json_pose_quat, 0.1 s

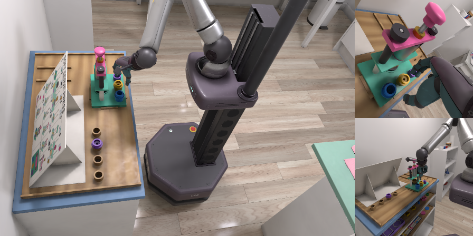R 431 -27 135, 0 -1 -100, 48 -88 1, 51, tips 15 13 125, 24 80 125, 7 80 126, -10 40 66, -21 39 59. Base. Camera 546 880 1116, -25 -55 -79, -97 19 17
{"arm": {"position": [0.431, -0.027, 0.135], "rotation": [0.006, 0.968, 0.249, -0.002], "gripper": 0.051, "thumb": [0.015, 0.013, 0.125], "index": [0.024, 0.080, 0.125], "middle": [0.007, 0.080, 0.126], "ring": [-0.010, 0.040, 0.066], "little": [-0.021, 0.039, 0.059]}, "base": [0.000, 0.000, 0.000]}

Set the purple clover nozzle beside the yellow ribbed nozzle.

{"arm": {"position": [0.440, 0.036, 0.142], "rotation": [0.006, 0.966, 0.260, -0.003], "gripper": 0.052, "thumb": [0.016, 0.013, 0.125], "middle": [0.006, 0.080, 0.126], "ring": [-0.010, 0.041, 0.065]}}
